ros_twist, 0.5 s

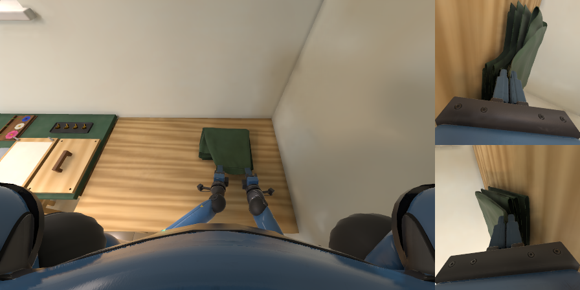R 422 -160 880, 89 3 -45, -45 -2 -89, 6. L 436 -14 883, 89 -7 -45, 45 -4 89, 6. Base. Head 0 57. Camera 100 0 1641, 54 0 -84, 0 -100 0

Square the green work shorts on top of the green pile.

right_twist: {linear: {x: 0.001, y: 0.000, z: 0.088}, angular: {x: 0.00, y: 0.00, z: 0.00}}
right_gripper: {position: 0.003}
left_twist: {linear: {x: 0.000, y: 0.000, z: 0.088}, angular: {x: 0.00, y: 0.00, z: 0.00}}
left_gripper: {position: 0.004}
cmd_vel: {linear: {x: 0.000, y: 0.000}, angular: {z: 0.000}}
head: {pan: 0.00, tilt: 0.00}
